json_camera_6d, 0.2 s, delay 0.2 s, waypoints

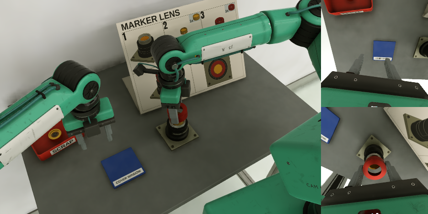R 47 12 842, 14 66 74, 19 -75 63, 57. L -164 84 740, 2 65 76, 93 -30 23, 56. Camera 757, -2 -65 -76
{"right": {"position": [0.047, 0.012, 0.842], "rotation": [-0.973, -0.053, 0.226, 0.188, -0.753, 0.631], "gripper": 0.057}, "left": {"position": [-0.164, 0.084, 0.740], "rotation": [-0.377, -0.703, 0.603, 0.926, -0.300, 0.230], "gripper": 0.056}}

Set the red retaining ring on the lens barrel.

{"right": {"position": [0.045, 0.015, 0.845], "rotation": [-0.974, -0.060, 0.219, 0.189, -0.753, 0.631], "gripper": 0.047}, "left": {"position": [-0.164, 0.084, 0.740], "rotation": [-0.377, -0.699, 0.608, 0.926, -0.298, 0.232], "gripper": 0.056}}
